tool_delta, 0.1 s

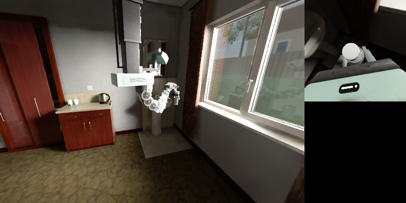R 364 415 1570, 36 79 49, 81 0 -59, 52. Base. Camera 632, 0 28 96, 100 0 0

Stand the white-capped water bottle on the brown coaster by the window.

R502503499500500500496 B546484461
